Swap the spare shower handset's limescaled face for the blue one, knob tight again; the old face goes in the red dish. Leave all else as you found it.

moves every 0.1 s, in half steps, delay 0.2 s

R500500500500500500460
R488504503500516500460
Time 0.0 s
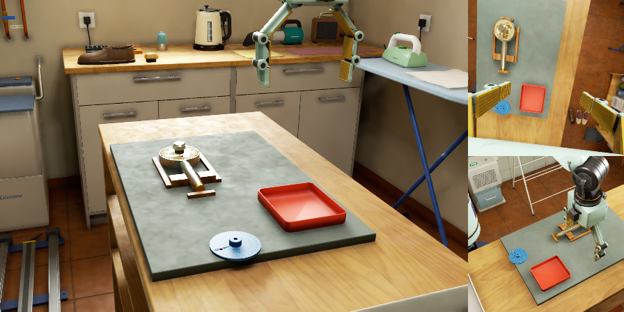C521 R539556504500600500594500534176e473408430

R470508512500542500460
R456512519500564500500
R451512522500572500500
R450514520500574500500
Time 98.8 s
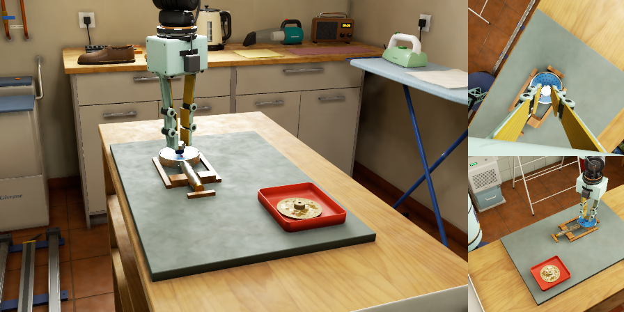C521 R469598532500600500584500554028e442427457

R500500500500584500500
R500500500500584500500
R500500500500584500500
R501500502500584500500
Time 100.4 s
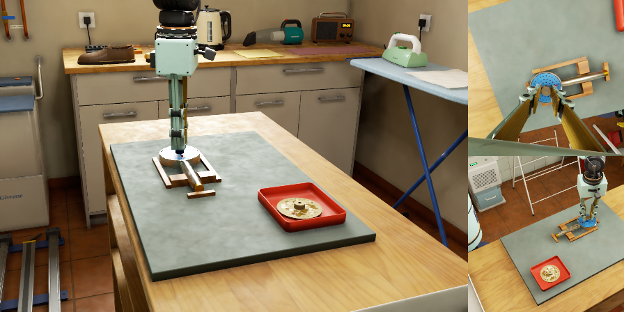C521 R469598533500600500472500404028e442427457

R499500498500584500500
R499500498500584500500
R500500500500584500500
R500500500500584500500
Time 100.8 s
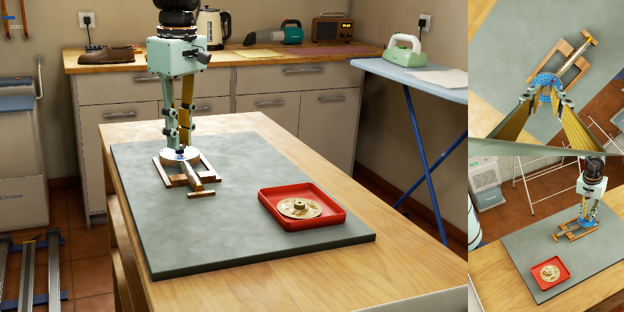C521 R469598533500600500423500437028e442427457

R500500500500584500500
R500500500500584500500
R500500500500578500500
R500500500500550500500
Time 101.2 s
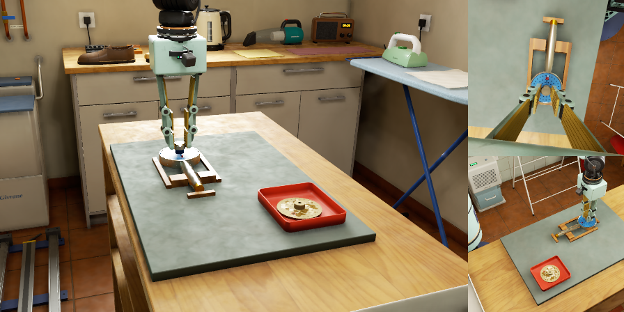C521 R469598533500600500400500492028e442427457

R500500500500520500500
hold
hold
R500500500500500500510
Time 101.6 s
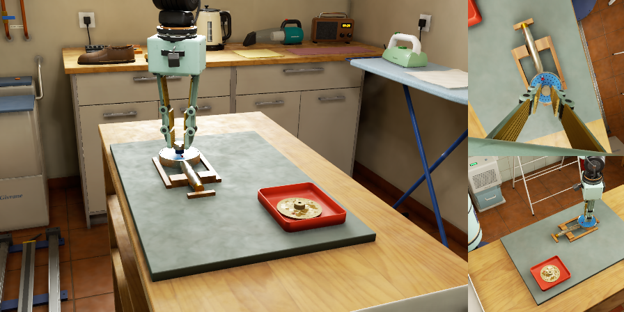C521 R469598533500600500401500514028e442427457

hold
hold
hold
R500500500500494500500
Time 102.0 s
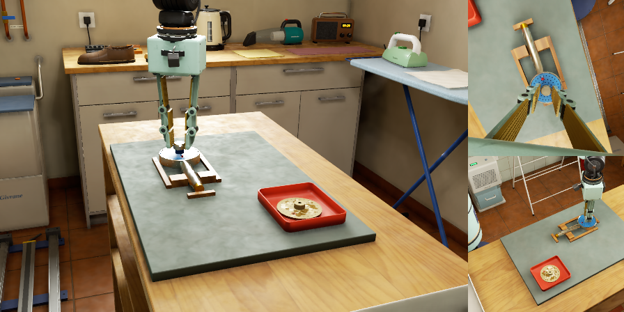C521 R469598533500600500401500514038e442427457

R500500500500466500500
R500500500500436500500
R500500500500418500500
R500500500500416500500
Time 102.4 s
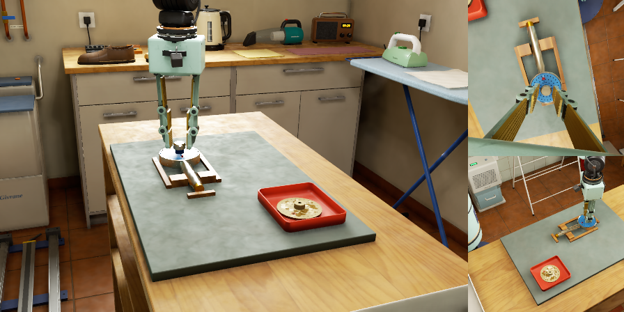C521 R469598533500600500400500492038e442427457

R500500500500416500500
R500500500500416500500
R500500500500414500500
R500500500500416500500
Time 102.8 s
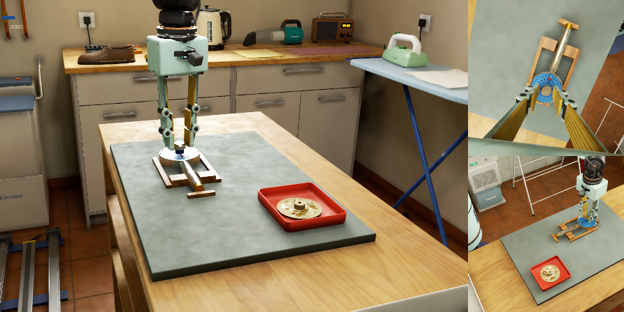C521 R469598533500600500428500431038e442427457

R500500500500416500500
R500500500500416500500
R500500500500416500500
R500500500500416500500
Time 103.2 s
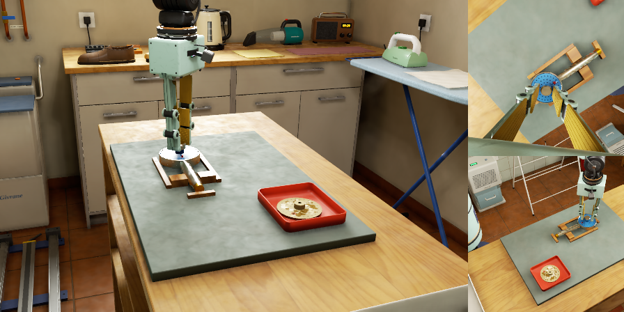C521 R469598533500600500481500402038e442427457

R500500500500416500500
R500500500500416500500
R500500500500416500500
R500500500500416500500
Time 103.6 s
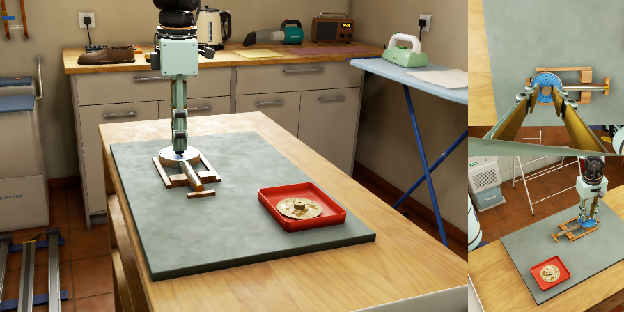C521 R469598533500600500540500408038e442427457

R500500500500416500500
R500500500500416500500
R500500500500416500500
R500500500500416500500
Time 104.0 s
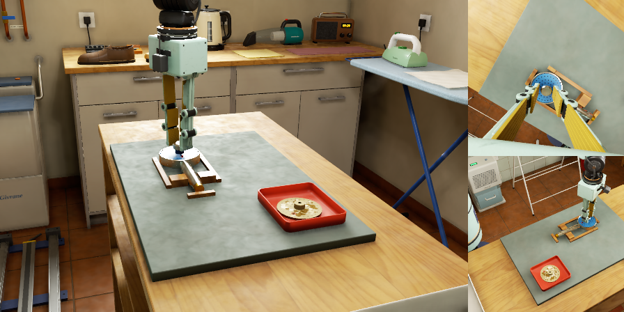C521 R469598533500600500581500441038e442427457

R500500500500416500500
R500500500500416500500
R500500500500416500500
R500500500500416500500
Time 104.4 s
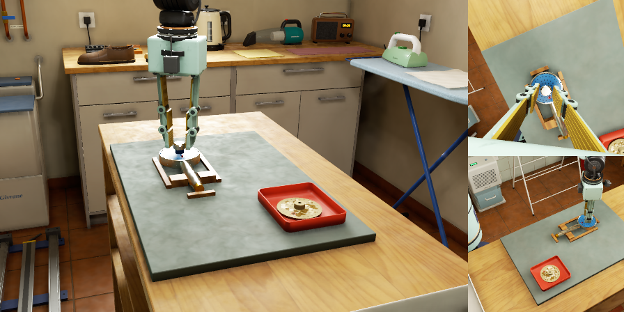C521 R469598533500600500600500498038e442427457

R500500500500416500500
R500500500500416500500
R500500500502416499500
R500500500502416499500
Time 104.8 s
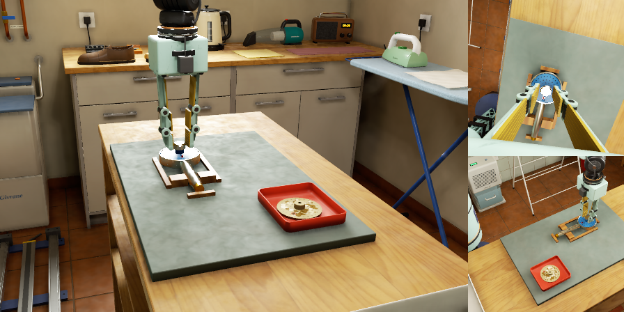C521 R469598533500600500584501555038e442427457

R499498498500414500500
R500500500500414500500
R500500500500416500500
R500500500500418500500
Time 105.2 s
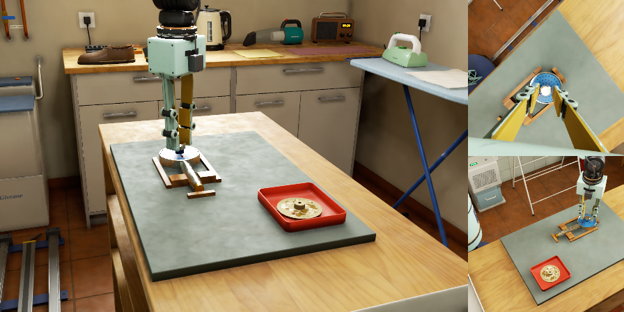C521 R469598533500600500529500596038e442427457

R500500500500416500500
R500500500500416500500
R500500500500416500500
R500500500500422500500
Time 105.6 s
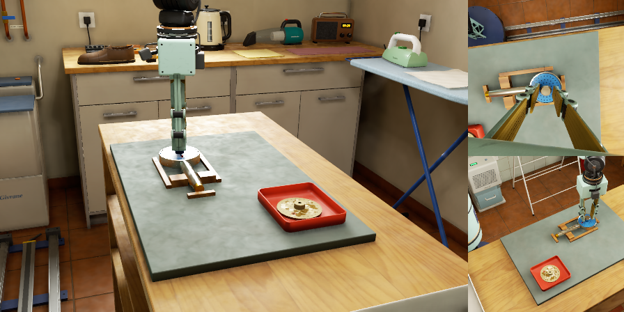C521 R469598532500600500470500595038e442427457

R500500500500450500500
R500500500500480500500
hold
hold
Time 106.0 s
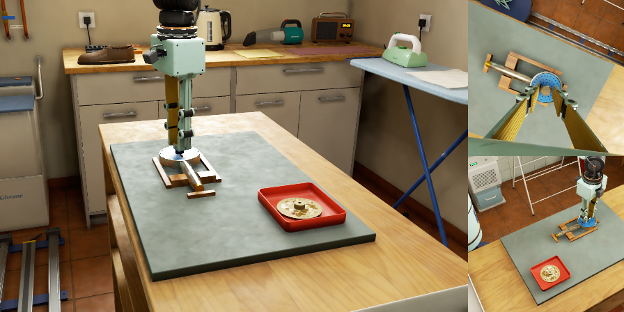C521 R469598532500600500443500582038e442427457

R500500500500502500480
hold
hold
hold
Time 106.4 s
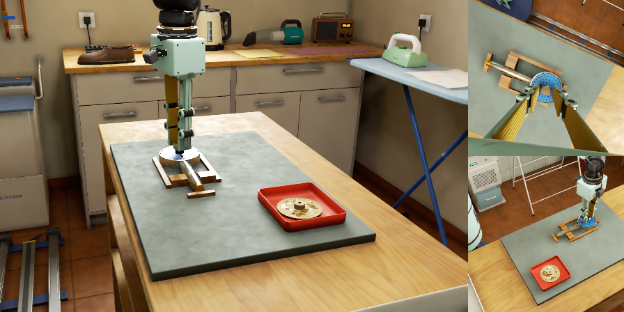C521 R469598533500600500443500582035e442427457

hold
hold
R500500500500506500500
R500500500500534500500
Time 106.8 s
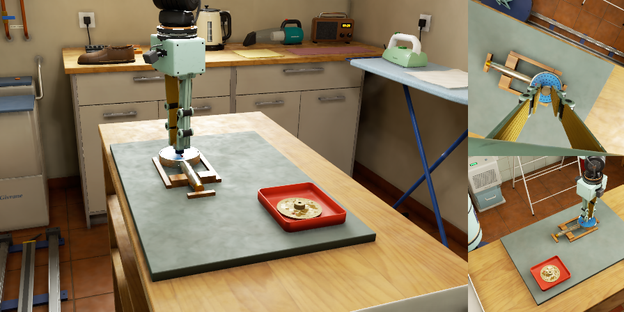C521 R469598532500600500443500582029e442427457

R500500500500566500500
R500500500500584500500
R500500500500586500500
R500500500500586500500
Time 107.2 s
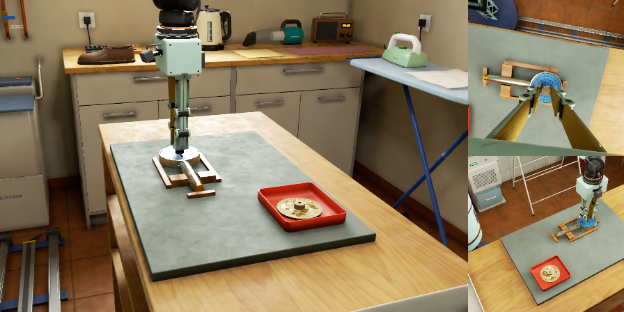C521 R469598532500600500479500598029e442427457

R500500500500588500500
R500500500500588500500
R500500500500588500500
R500500500500586500500
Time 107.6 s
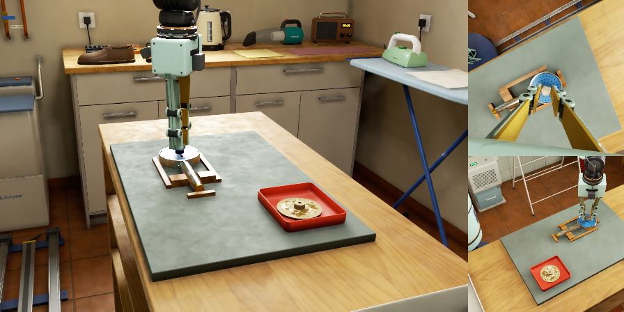C521 R469598532500600500547500588029e442427457

R500500500500586500500
R500500500500586500500
R500500500500588500500
R500500500500588500500
